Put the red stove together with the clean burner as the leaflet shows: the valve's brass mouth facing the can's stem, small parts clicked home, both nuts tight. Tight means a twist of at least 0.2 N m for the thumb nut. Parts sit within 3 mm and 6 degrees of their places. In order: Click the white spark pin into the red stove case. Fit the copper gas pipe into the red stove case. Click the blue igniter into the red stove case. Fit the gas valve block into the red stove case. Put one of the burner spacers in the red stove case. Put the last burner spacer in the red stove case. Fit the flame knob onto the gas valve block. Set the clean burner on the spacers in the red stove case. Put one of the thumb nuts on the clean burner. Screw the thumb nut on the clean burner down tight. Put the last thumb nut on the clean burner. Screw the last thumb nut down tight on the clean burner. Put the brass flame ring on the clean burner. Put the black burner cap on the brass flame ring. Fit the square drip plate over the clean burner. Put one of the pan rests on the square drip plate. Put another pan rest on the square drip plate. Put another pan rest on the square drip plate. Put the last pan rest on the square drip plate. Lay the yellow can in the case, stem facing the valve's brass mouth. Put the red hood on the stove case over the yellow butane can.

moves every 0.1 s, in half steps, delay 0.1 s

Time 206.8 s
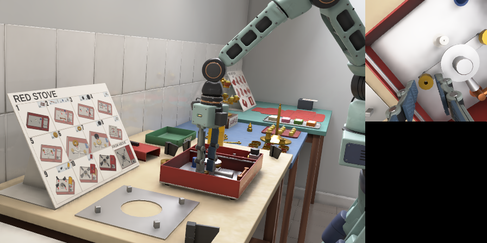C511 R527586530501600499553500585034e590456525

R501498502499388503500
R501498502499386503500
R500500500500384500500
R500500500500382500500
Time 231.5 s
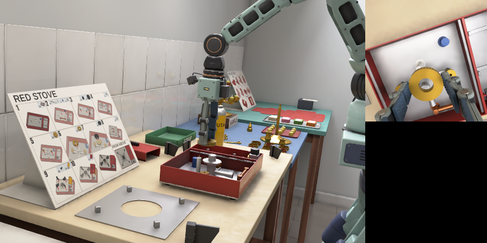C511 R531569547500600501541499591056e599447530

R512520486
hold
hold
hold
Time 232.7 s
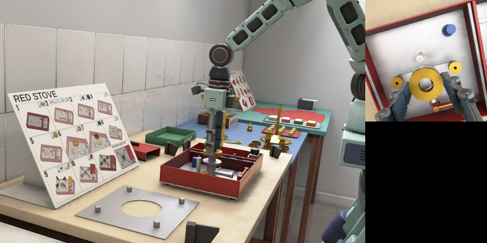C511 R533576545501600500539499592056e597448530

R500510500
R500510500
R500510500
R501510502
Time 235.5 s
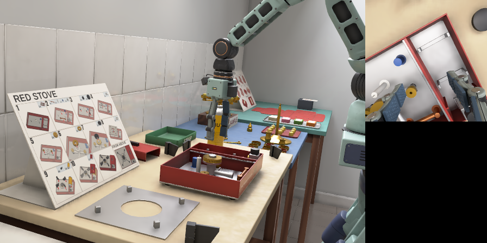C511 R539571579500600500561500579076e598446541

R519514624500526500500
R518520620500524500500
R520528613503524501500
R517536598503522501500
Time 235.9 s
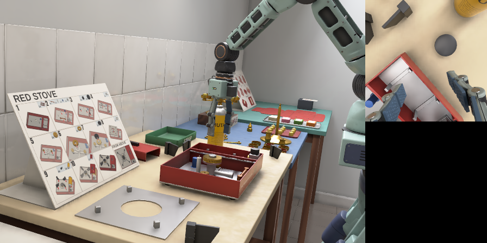C511 R544575608501600500576500565076e591452557

R513544578501518502500
R509550554500514500500
R506548532502512499500
R502540514503510501500e480524509
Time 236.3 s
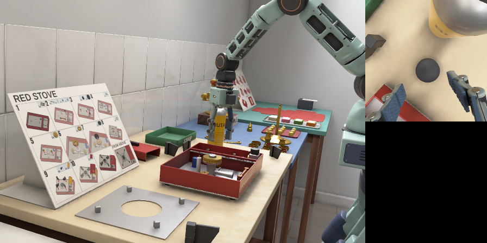C511 R547584620501600499583500556076e586458565

R501526504501506502500e487514500
Re496506499
hold
hold
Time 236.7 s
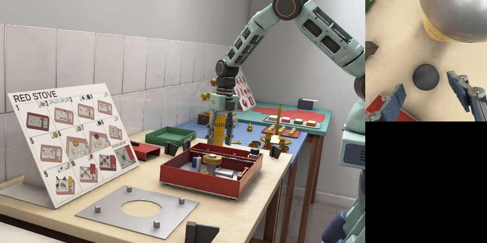C511 R547589621500600500585500553076e584461566

hold
R498516501502500499495
R498532501
R497534499502500499500
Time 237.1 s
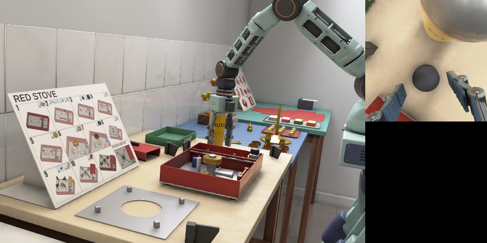C511 R547592621500600500585499553071e582463566

R500526500
R500520500
R501516502
R500508500
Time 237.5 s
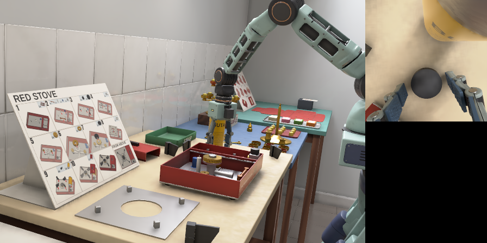C511 R547597622500600501585499553071e580466568

hold
R500500500
hold
R500500500500500500471
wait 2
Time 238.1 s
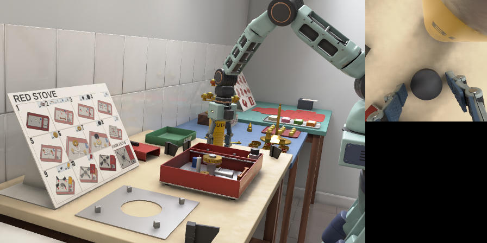C511 R547597621500600501585499553070e580466568

hold
hold
hold
R500498500
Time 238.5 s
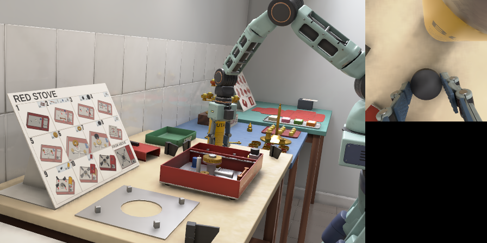C511 R547597621500600501585499553053e580466568

R500480500500498500500
R499458498500496500500
R499434485500490500500
R496418468500484500500
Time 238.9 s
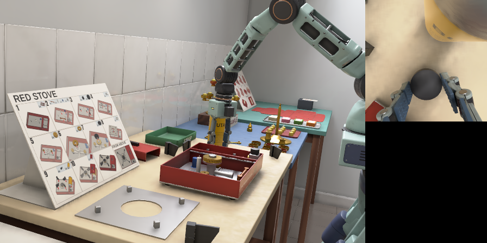C511 R547593621500600501584499554053e582463567

R490416436499478498500
R483422409499476498500
R479438391499476498500
R479454378499476498500e535466434
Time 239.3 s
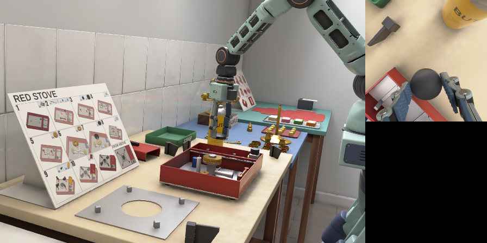C511 R544576609500600501575499566053e591451556

R481470376499474498500e530476438
R478476373499474498500
R478484373499476498500
R478492373497476499500
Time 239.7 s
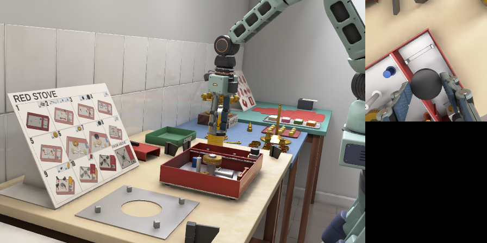C511 R539567578501600502559498581053e600444540

R481500382498478501500
R482504394498480501500
R486510412498482501500
R488516430498486501500
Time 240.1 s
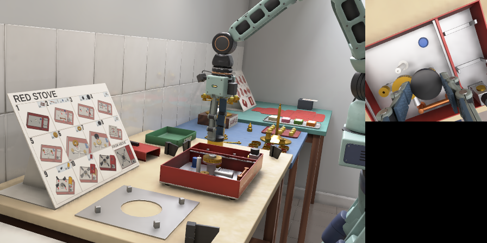C511 R535567554501600501545499589053e602445533

R491522454500490500500
R496524474500492500500
hold
R499504498
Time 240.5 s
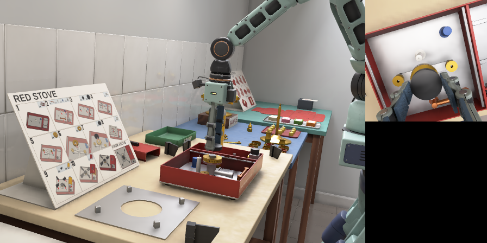C511 R533572545501600501539498592053e600447530

hold
R500500500
hold
R501504502
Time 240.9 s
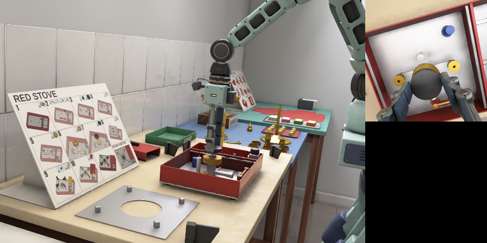C511 R533572545501600501539499592053e599447530

R501508502
R500512500
R500510500498500501500
R500510500
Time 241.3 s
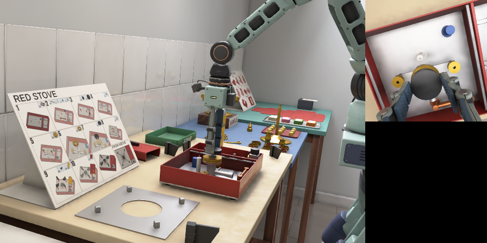C511 R533574545500600501539499592053e598447530

R500510500e495504491
R500510500e495506491
R500510500
R501508502
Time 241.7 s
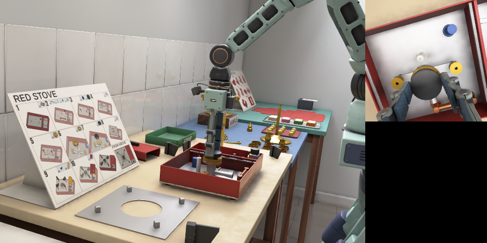C511 R533577545500600500539500592053e597449529

R500508500
hold
hold
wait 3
R500502500500500500519
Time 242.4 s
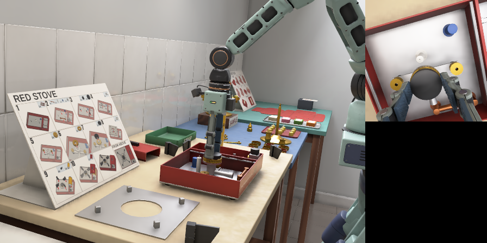C511 R533577545500600500539499592053e597449529

hold
hold
hold
hold
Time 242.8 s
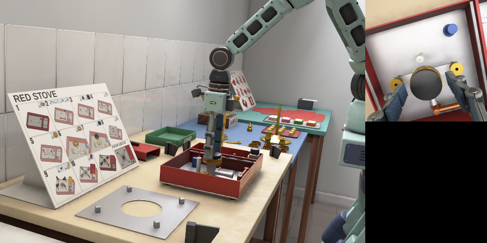C511 R533578545500600501539499592072e597449529

hold
R500490500
R500474500
R493462485500508500500
R483460461500518500500
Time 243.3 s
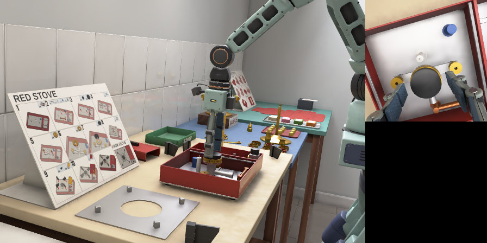C511 R533574545500600500539500592072e599447529

R470470434500528500500
R460482410500534500500
R453496395500536500500
R452506390500538500500
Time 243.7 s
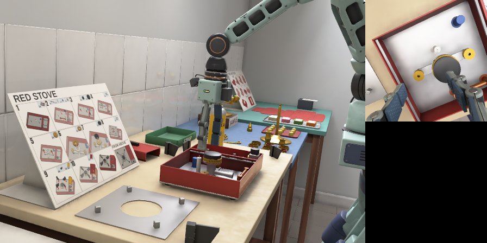C511 R527568532500600501556500583072e599449523

R453516393500540500500
R453526395498540501500e472558440
R459536406498536501500e472562446
R466546423498532501500e474560458
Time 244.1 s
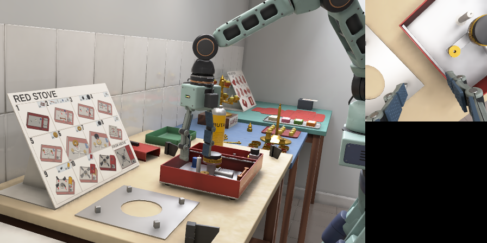C511 R516571509501600501577499563072e594460510

R474552445497528503500e477554469
R483554468497522503500
R491548484499516503500
R496538493498512501500
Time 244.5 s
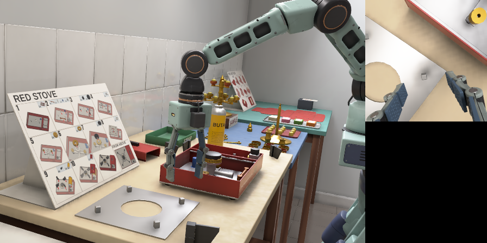C511 R510584496500600500590499544072e588474501

R497522499498508501500
R501510502
hold
hold
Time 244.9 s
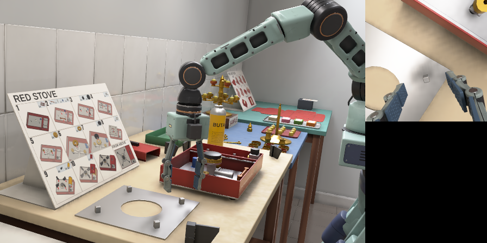C511 R510588495500600500592500540072e587476501

hold
R497506499500500500460
R497514499503500501460
R500518500503500501460
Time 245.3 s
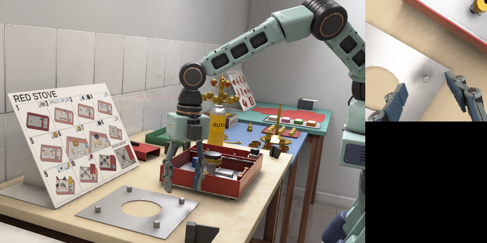C511 R510589495500600501592500540059e587477501

R500518500502500499469
R500524500500500500500
R500530500
R502526499
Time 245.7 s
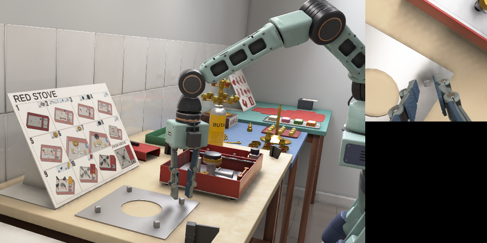C511 R510595495500600501592500540028e585480500

R500520500
R500512500
hold
hold
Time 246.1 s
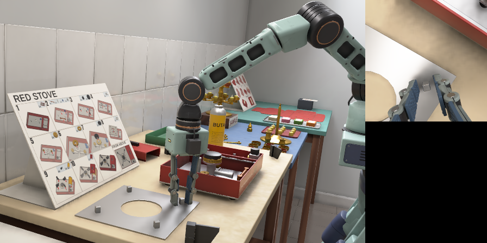C511 R510597495500600501592500540028e585481500

R500502500500500500471
hold
hold
hold
hold
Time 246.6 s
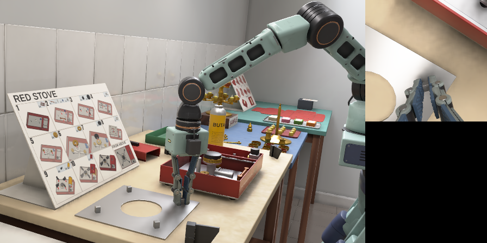C511 R510597495500600501592500540011e585481500

hold
R500490500
R500472500
R501450502
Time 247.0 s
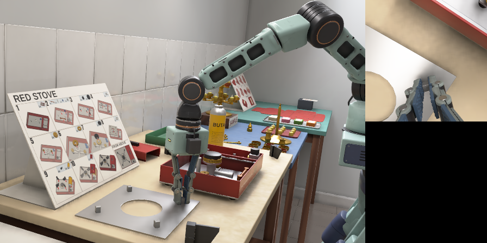C511 R510595495501600501592499540011e585480500

R502428508
R515416520
R533410542
R550420564500502500500
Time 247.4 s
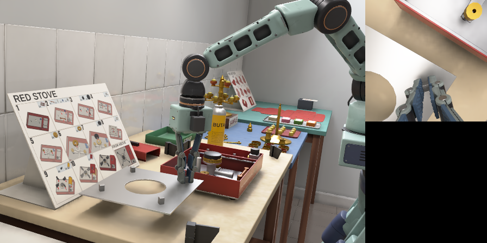C511 R514578500500600501592500540011e592467504

R561436577e552424529
R566452586
R571462588
R573472594
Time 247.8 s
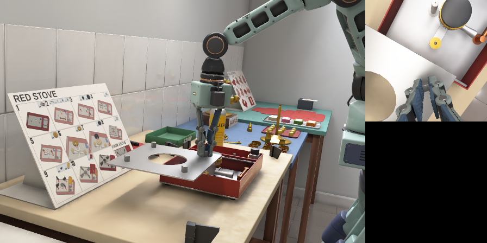C511 R526568515500600501592500539011e600455509

R573480594
R571488595500502500500
R570492593
R569498589e534470539
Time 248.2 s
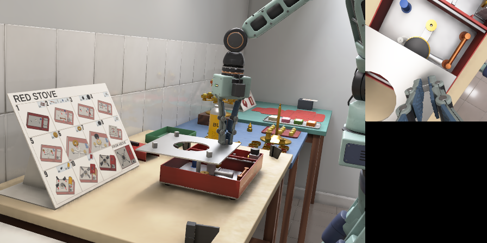C511 R544564538500600500592500539011e612441523

R561502579
R550508564502502499500
R540514552
R530520541
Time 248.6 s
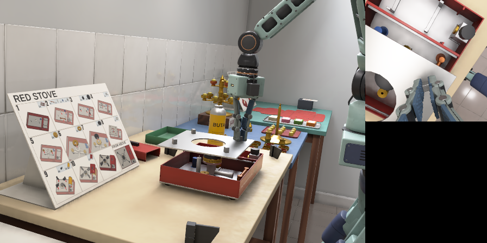C511 R556566552501600501593499538011e617437529

R516520524
R508516512
hold
hold
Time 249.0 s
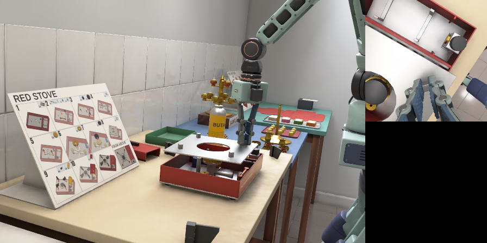C511 R558570556501600501593498538011e615438530

hold
R500498500499500503500
R500500500
R500504500496500506500
R501512502493500511500
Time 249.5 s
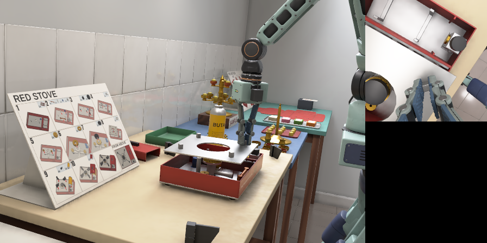C511 R558570556501600501593499538011e615437531

R503520503
R500526500
R499530498
R500528500
